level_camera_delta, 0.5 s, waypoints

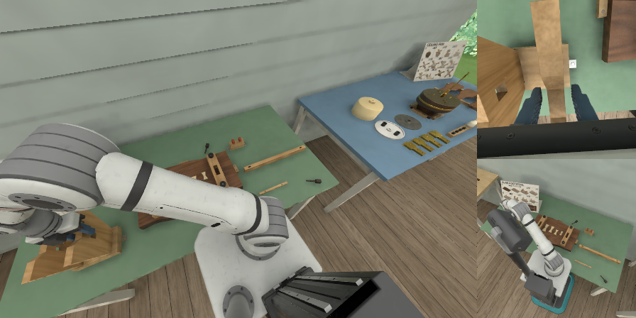R -544 604 112, -1 100 0, 92 1 40, 41. Base. Camera 777, 0 81 59, 100 0 0

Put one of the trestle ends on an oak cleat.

R500500500500500500460
